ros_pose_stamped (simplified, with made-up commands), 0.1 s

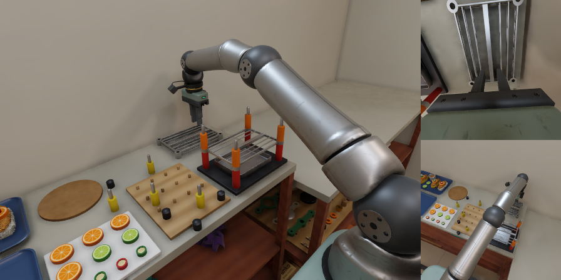R 731 -136 81, 0 0 -100, 100 -2 0, 25. Base. Camera 0 391 471, 69 -55 -47, -65 -76 -5
pose: {position: {x: 0.7311, y: -0.1364, z: 0.0814}, orientation: {x: -0.715, y: -0.699, z: 0.000, w: 0.000}}
gripper: {position: 0.0254}
base: {forward: 0.0000, left: 0.0000, turn_left: 0.000}

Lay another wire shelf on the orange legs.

pose: {position: {x: 0.7311, y: -0.1364, z: 0.0754}, orientation: {x: -0.715, y: -0.699, z: 0.000, w: 0.000}}
base: {forward: 0.0000, left: -0.0001, turn_left: 0.000}
